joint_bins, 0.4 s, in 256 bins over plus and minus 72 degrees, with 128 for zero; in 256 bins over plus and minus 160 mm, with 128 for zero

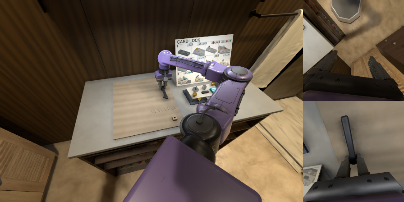R joints 72 101 104 101 -56 -103 73, 382 -562 30, 0 0 -100, 65 76 0, 23. L joints 148 49 57 115 93 109 -160, 408 190 229, 0 0 -100, 0 100 0, 94. Torso joints 696. Base. Head -53 49. Camera 97 -62 549, 39 -52 -76, -80 -60 0

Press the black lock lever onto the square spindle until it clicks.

131 130 133 129 135 117 132 0 128 128 128 128 128 128 128 255 128 128 128 128 128 128
